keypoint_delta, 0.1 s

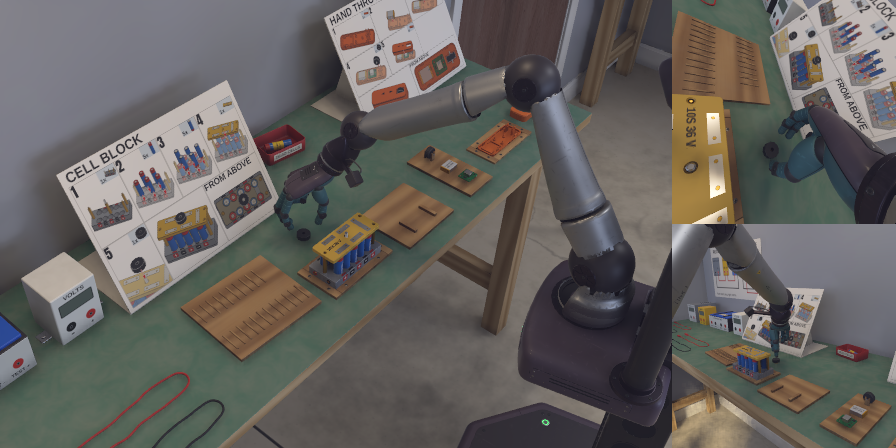R -46 1185 1304, 0 100 -1, -99 0 -17, 44, tips 15 17 125, 24 76 125, 6 76 125, -10 40 66, -22 39 59. Base. Camera 1235, 1 68 74, 100 -2 0

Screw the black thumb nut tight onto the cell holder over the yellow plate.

R500519498504499503496500502t500499499i500501500m500500500r499500500l500500500 B500500500
